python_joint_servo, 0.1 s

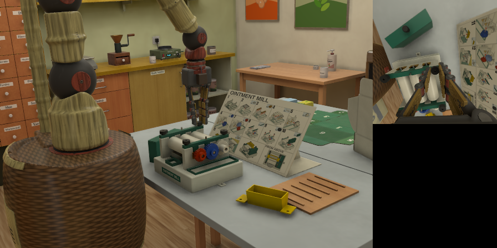R joints -7 -2 35 111 0 36 99, 458 57 872, 0 0 -100, 100 -4 0, 21. Torso joints 144. Base. Camera -219 -1152 1254, 44 85 -28, 88 -47 -6
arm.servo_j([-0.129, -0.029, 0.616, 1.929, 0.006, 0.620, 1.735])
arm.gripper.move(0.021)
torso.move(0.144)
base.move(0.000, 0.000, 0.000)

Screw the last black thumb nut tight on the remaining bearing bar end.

arm.servo_j([-0.132, -0.027, 0.614, 1.927, 0.003, 0.623, 2.089])
arm.gripper.move(0.012)
